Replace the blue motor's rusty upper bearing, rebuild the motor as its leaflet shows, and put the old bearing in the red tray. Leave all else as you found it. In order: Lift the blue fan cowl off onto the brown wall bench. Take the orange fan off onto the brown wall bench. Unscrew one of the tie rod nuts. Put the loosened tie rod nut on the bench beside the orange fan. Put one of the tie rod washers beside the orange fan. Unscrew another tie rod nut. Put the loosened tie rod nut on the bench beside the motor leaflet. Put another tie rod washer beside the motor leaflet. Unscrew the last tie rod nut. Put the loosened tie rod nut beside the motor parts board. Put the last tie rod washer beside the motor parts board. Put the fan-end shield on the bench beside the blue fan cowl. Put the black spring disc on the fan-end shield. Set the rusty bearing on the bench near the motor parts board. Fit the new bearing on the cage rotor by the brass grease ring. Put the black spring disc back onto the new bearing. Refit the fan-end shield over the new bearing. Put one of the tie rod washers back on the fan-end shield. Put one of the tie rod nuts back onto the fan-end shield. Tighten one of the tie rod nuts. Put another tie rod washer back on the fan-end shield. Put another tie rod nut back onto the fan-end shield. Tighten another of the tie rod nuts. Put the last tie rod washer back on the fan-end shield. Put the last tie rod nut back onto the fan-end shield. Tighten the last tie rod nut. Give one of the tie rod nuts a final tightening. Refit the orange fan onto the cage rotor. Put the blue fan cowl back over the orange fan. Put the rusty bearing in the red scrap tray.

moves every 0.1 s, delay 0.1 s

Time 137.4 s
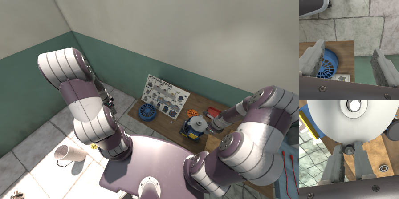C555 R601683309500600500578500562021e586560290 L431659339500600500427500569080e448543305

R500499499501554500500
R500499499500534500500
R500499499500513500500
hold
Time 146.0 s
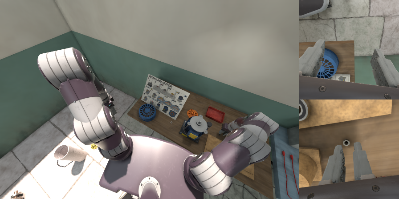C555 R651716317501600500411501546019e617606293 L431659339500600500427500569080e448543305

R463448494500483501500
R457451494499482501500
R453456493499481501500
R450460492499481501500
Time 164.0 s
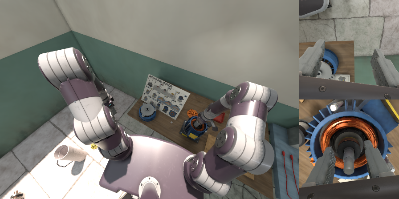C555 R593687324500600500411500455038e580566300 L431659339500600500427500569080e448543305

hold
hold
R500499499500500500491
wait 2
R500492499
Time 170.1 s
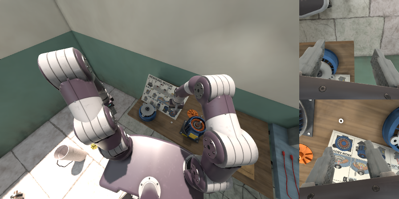C555 R548674345500600501401499512052e549561304 L431659339501600500427500569080e448543305

R558488472499517499500
R558489472499517499500
R558493472499516499500
R557497473499514499500
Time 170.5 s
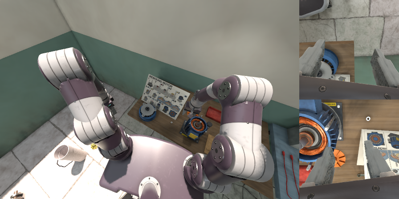C555 R572669334499600501407499537052e562555296 L431659339501600500427500569080e448543305

R550504476499512499500
R540509481499509498500
R526516488499506498500
R514521493499504499500
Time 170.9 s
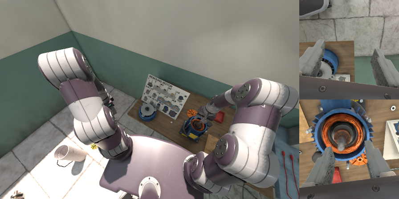C555 R590672326499600501414499551052e573555292 L431659339500600500427500569080e448543305

R506525496
R502526498
R500524499
R500520499
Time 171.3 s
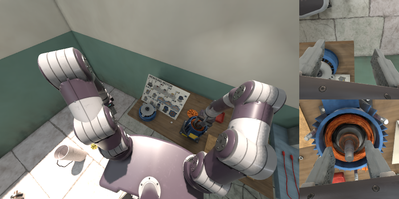C555 R593683324500600499415500553052e578562297 L431659339500600500427500569080e448543305

R500515499
R500511499
R500507498
R500502498501500500480
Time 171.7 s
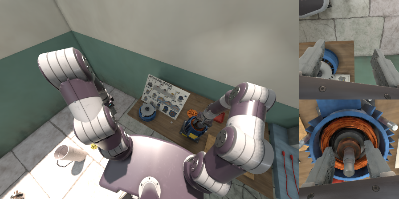C555 R593689325500600499415500553052e580567300 L431659339500600500427500569080e448543305

hold
R500499499
hold
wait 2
R500497499500500500490
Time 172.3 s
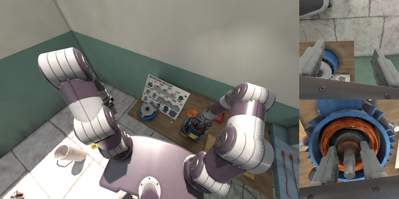C555 R593689325500600500415500553039e581568301 L431659339500600500427500569080e448543305

R500494499
R500491499
R500489499
R500488499
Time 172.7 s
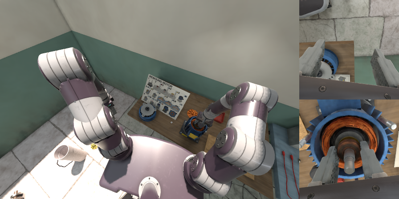C555 R593687324500600500415500553038e580566300 L431659339500600500427500569080e448543305

R500487499
R500486499
R500487499
R500487499
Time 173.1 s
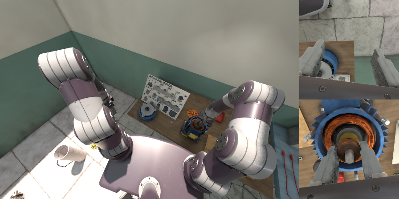C555 R593682325500600500415500553038e579563297 L431659339500600500427500569080e448543305

R500488499
R500492499
hold
hold
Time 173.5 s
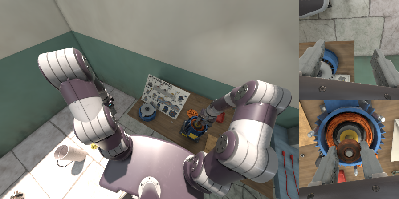C555 R593678325500600500415500553038e578560295 L431659339500600500427500569080e448543305

hold
R500489499
R500479498
R502478498
R507484499
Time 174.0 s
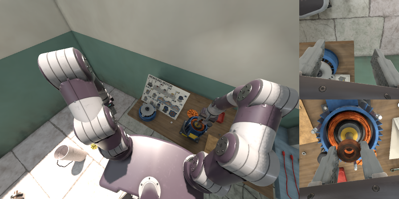C555 R593673324500600500415500553038e576557293 L431659339500600500427500569080e448543305

R520491501
R533497502
R546506503
R554514504500500499500
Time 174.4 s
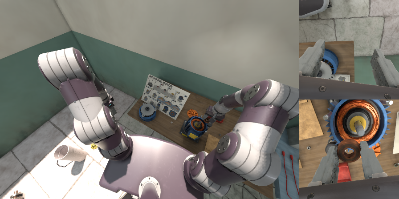C555 R603670326499600500415499553038e580556291 L431659339500600500427500569080e448543305

R554524503
R552532503
R546540502
R540546502
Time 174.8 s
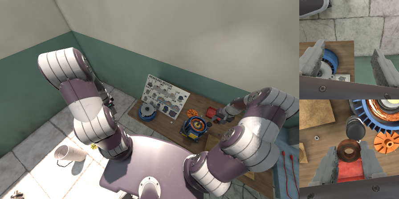C555 R625681328499600500415499553038e594568295 L431659339500600500427500569080e448543305

R533552502
R526555501
R518557500
R512557500
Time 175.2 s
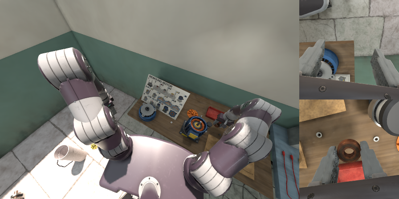C555 R638704329499600499415499553038e606589299 L431659339500600500427500569080e448543305

R506550500
R502540500
R501529500
R500519499
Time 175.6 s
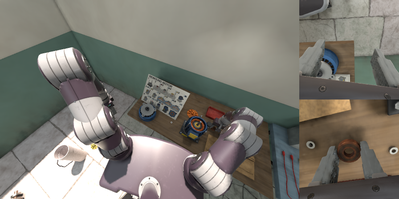C555 R641724329499600500415500553038e610609301 L431659339500600500427500569080e448543305

R499512499
R499508499
hold
R499501500
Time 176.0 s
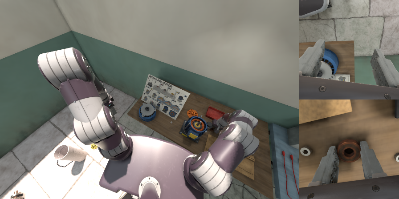C555 R641729329500600500415500553038e611616301 L431659339500600500427500569080e448543305

hold
hold
R500499499
hold
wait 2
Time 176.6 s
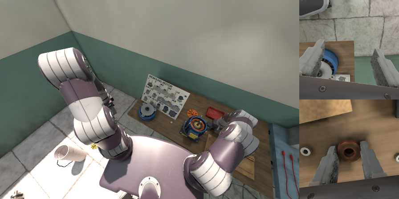C555 R641729329500600500415500553038e611616301 L431659339500600500427500569080e448543305

R499499500500500500515
R499499500500500500513
hold
R500499499
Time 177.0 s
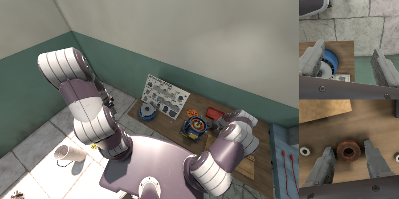C555 R641729329500600500415500553051e610616301 L431659339500600500427500569080e448543305

R500496499
R499487498500501500500
R501479494500504500506
R506476483500509500500
R513477469500514500500
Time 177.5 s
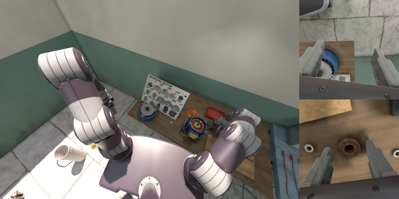C555 R641724328500600500416500555057e611611301 L431659339500600500427500569080e448543305

R519482455500521500500
R524488446500527500500
R525495441500529500500
R524500444499526500500
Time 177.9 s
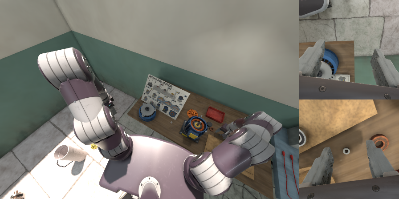C555 R649716311500600501436500577057e617602290 L431659339500600500427500569080e448543305

R520504453499521500500
R515507465499515500500
R508510478499509500500
R504510489
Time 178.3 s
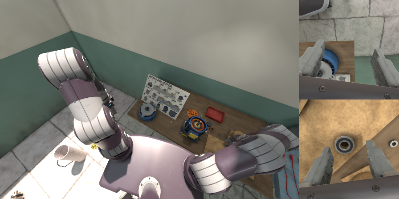C555 R658718292500600501463500593057e623603278 L431659339500600500427500569080e448543305

R501506496500501500500
hold
hold
hold
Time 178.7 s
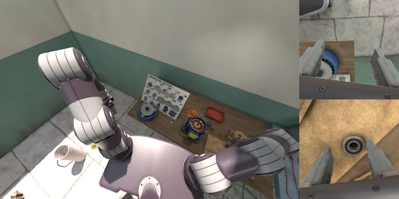C555 R659721289500600500466500594057e624606276 L431659339500600500427500569080e448543305

hold
hold
R498499500
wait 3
R499503503
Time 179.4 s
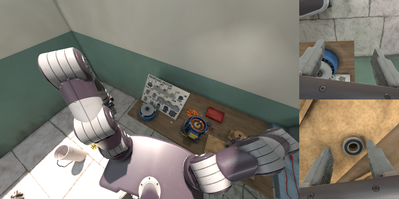C555 R659721290500600500466500594057e624606276 L431659339500600500427500569080e448543305

R500507506
R500509505
R500507502500500499500
R499507500
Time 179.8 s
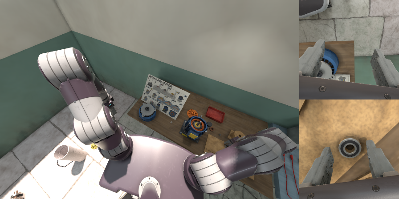C555 R659724291500600500466500594057e624609278 L431659339500600500427500569080e448543305

R499507500
hold
R500500500500500500474
hold
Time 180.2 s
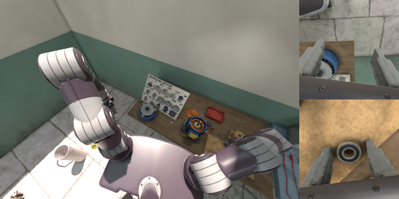C555 R659727292500600500466500594057e624611278 L431659339500600500427500569080e448543305

R499499499
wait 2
R499499499500500500491
R499498500
R499491500
